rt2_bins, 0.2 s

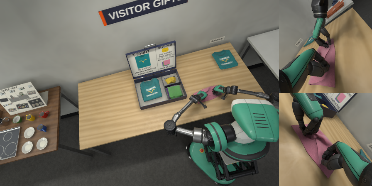R 480 -57 820, 1 0 -100, 87 49 1, 3, tips 16 39 124, 21 57 126, 3 57 126, -13 57 122, -27 59 109. L 465 71 823, 10 -17 -98, -44 88 -19, 0, tips 14 -41 124, 21 -47 124, 5 -51 126, -13 -47 121, -28 -49 109. Base. Camera -97 583 2270, 48 4 -87, -21 -96 -16

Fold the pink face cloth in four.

0 127 123 128 128 128 128 237 128 128 128 127 128 128 129 128 128 128 128 128 128 128 128 128 128 128 128 128 128 255 128 128 128 128 128 128 128 128 128 128 128 128 128 128 128 128 128 128
